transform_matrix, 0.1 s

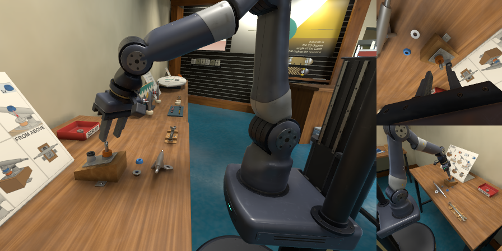R 526 57 124, 37 -15 -92, 50 87 6, 34. Base. Camera 319 515 323, -1 -95 -33, -100 -2 7
matrix: -0.785 0.496 0.370 0.526 0.478 0.866 -0.147 0.057 -0.394 0.062 -0.917 0.124; gripper: 0.034
base: 0.000 0.000 0.000

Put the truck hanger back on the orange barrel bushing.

matrix: -0.668 0.665 0.333 0.489 0.691 0.721 -0.054 0.044 -0.276 0.194 -0.941 0.130
